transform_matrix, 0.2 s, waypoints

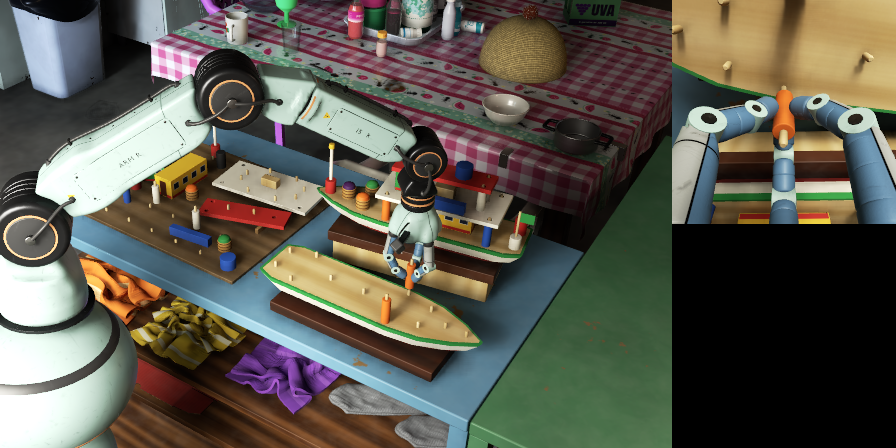R 436 -455 127, 0 0 -100, 37 93 0, 12, tips 0 -14 146, 12 7 146, -12 7 146. Base. Camera -726 -1010 1124, 70 43 -57, 54 -84 3
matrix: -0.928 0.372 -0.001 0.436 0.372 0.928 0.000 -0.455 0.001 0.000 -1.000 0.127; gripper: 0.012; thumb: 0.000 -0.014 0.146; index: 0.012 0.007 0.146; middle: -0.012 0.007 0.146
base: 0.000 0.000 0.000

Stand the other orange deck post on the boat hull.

matrix: -0.928 0.372 0.000 0.436 0.372 0.928 0.000 -0.455 0.000 0.000 -1.000 0.122; gripper: 0.000; thumb: 0.000 -0.006 0.142; index: 0.001 0.001 0.140; middle: -0.001 0.001 0.140
